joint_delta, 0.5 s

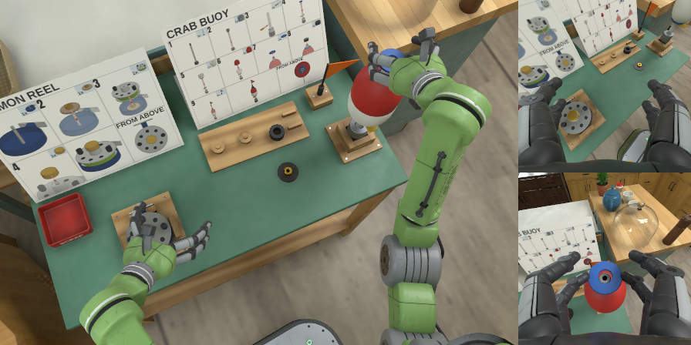R joints 33 7 71 73 50 -117 123, 592 -471 409, 77 -28 -57, -34 -94 0, 69, tips 18 -43 147, 18 43 146, -18 33 147, -18 -32 147. L joints 0 -26 73 87 71 -114 97, 538 59 260, 54 -54 -64, -71 -70 0, 124, tips 19 70 147, 18 -70 146, -18 -70 147, -18 70 147. Torso joints 690. Camera 281 -1 1157, 28 -16 -95, -48 -88 0

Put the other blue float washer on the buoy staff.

R499467475531474545472501t500500500i500501500m500479495r500521495 L500500500499500500500501i500500500m500500500
